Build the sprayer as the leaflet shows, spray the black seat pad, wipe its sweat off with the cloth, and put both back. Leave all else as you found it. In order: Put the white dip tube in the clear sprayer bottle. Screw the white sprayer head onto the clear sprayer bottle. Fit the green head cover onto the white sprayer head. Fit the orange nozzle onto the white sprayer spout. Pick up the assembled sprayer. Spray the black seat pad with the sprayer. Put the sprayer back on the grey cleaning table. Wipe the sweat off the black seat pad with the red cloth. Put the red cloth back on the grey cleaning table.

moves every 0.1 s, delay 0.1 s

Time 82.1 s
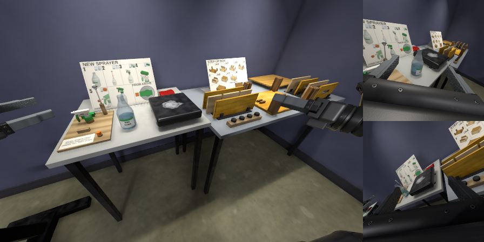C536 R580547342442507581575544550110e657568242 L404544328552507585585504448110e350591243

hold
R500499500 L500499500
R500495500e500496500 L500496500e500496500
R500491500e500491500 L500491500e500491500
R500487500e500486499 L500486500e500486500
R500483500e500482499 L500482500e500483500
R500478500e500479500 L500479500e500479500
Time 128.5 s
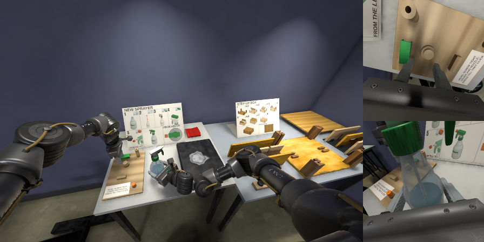C536 R464655353425532558561500579075e574609330 L409659368500600500524500403046e406564310

R501500496 B503500500
R502500493 B506500500
R502500491 B510500500
R503500489 B512500501
R502500487 L499500500 B513500502
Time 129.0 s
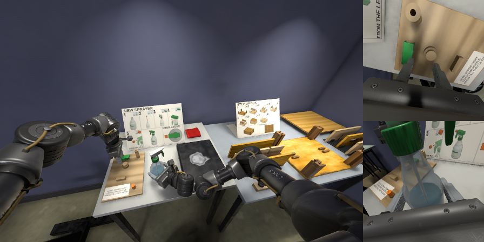C536 R464655350425533558561500579075e574610329 L409658368500600500524500403046e406564311

R502500486 L498500499 B514500502
R502500485 B514500501
R503500487 B513500501
R503500489 L501500500 B511500501
R503500491 B509500500
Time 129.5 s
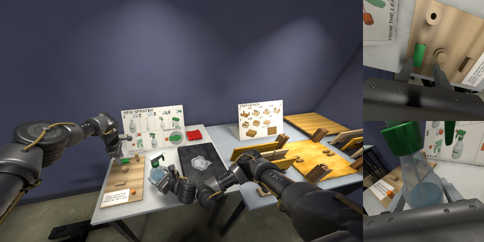C536 R466655343425533558561500579075e575614326 L409659367500600500524500403046e405563310

R502500494 L502500500 B506500500
R501500496
L501499500
R500500499 L501499500
hold
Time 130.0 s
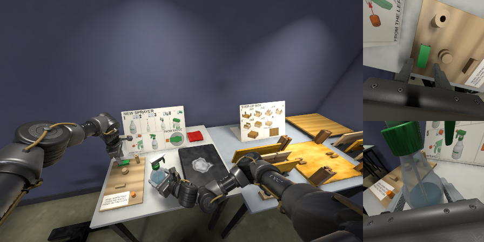C536 R467655341425532558561500579075e575615325 L410659368500600500524500403046e406563310

R501500500
hold
hold
R500500500
hold
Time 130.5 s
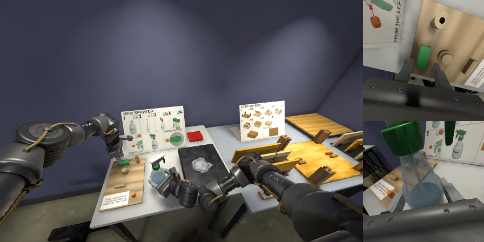C536 R467655341425532558561500579075e576615325 L410659368500600500524500403046e406564310

hold
R500500500500500500500 L500503500500500500494
L500508501
L501514501
L501517502
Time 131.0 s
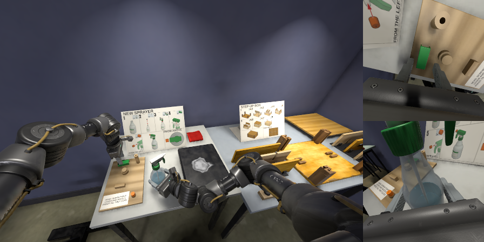C536 R467655341425532558561500579075e576615325 L410660368500600500524500403043e407565311

L500518501
L500517501
L500513500
L500508500
hold
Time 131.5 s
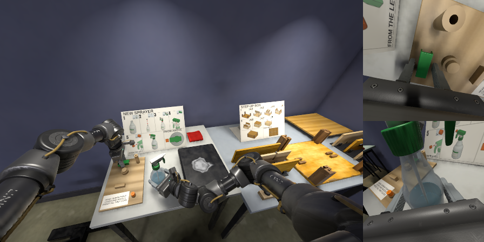C536 R467655341425532558561500579075e576615325 L410669368500600500524500403040e411573311

L500501500
hold
L500500500500500500460
hold
hold
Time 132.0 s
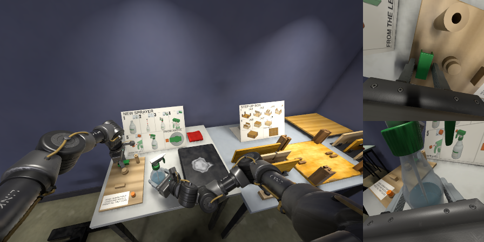C536 R467655341425532558561500579075e576615325 L410669369500600500524500403030e412573311

hold
hold
hold
hold
hold
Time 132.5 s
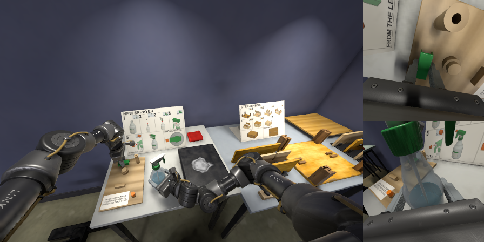C536 R467655341425532558561500579075e576615325 L410669368500600500524500403025e412573311

L500494500
L500486500
L501474499500499500500
L503464498500498500500
L507454496500497500500
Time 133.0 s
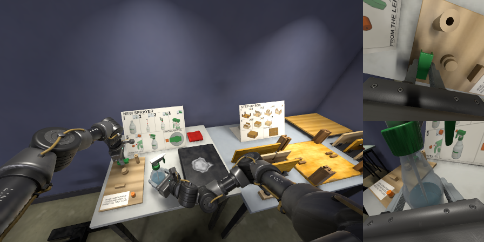C536 R467655341425532558561500579075e576615325 L410662368500600500525501403025e407565311

L511449494499495500500
L516448491499493500500
L521449489499491500500
L526452487500491499500
L530455485500491499500e497466493
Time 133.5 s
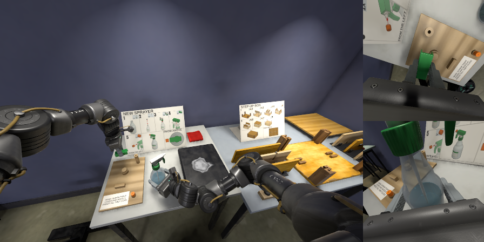C536 R467655341425532558561500579075e576615325 L418636364499600500536501407025e401546308

L534458483499490500500e506462494
L538462481499490500500e510464495
L542467480499490500500e512468495
L543473478500491500500e514472496
L545481477500491500500e516479498
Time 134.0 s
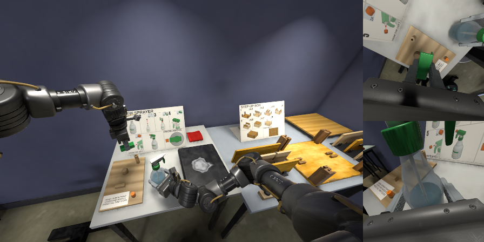C536 R466655341425532558561500579075e576615325 L437616355499600500552501414025e406528305

L546489477501491501500e521481499
L548497477504493503500e526486502
L548502478507495505500
L544503479510497507500
L537503483510498508500e541489502
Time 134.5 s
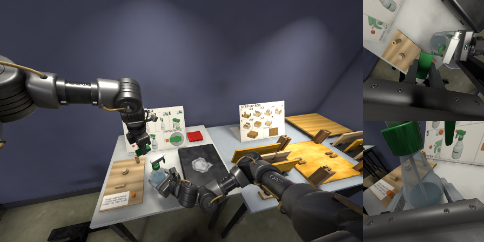C536 R467655341425532558561500579075e576615325 L462613343493599508562510422025e420522306

L527502489508499506500e539485498
L517502493505500504500
L507500497503500502500
hold
L499500500
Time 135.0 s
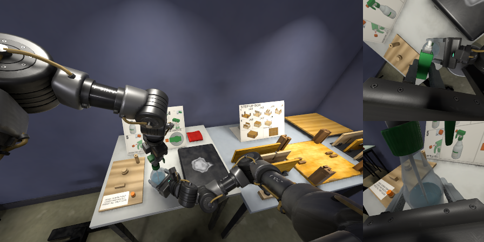C536 R466655341425532558561500579075e575615325 L472614338485597519561524424025e432518305

hold
hold
hold
L500502499
L500504499
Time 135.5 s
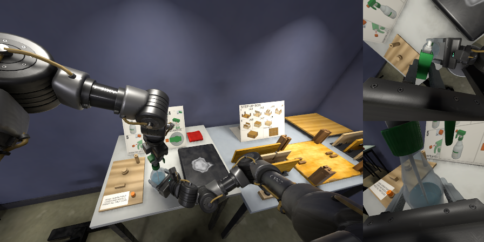C536 R466655341425532558561500579075e576615325 L472614338485597519561524424025e432518306

L501505499500501501500
L501505499
L500505499
L498503500499500499500
L498502502496500496500
